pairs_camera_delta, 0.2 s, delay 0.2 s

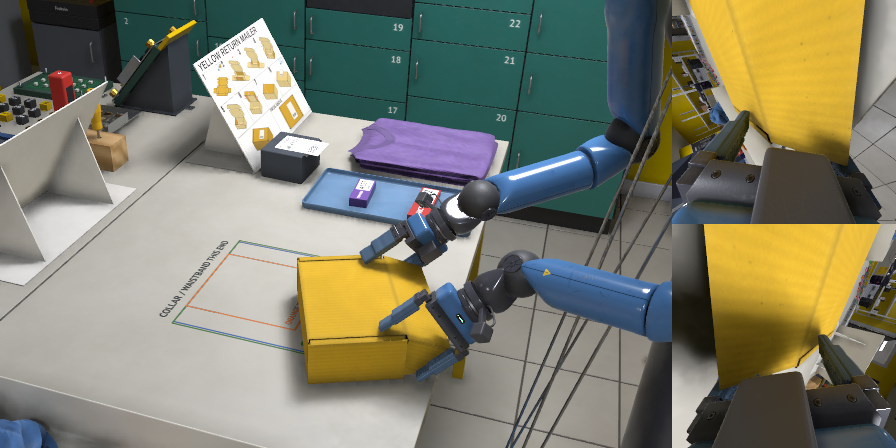R 85 79 1464, -80 55 24, -51 -42 -75, 94. L 113 204 1257, -80 56 22, 60 79 13, 94. Base. Camera 877, 2 -86 -51

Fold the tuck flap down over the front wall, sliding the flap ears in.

R: position x=-2 y=+1 z=+0 rotation rx=-0.5 ry=+0.5 rz=+0.9 | L: position x=+10 y=-16 z=-19 rotation rx=+3.5 ry=+9.4 rz=-18.0 | base forward=+0 left=+0 turn_left=+0.0
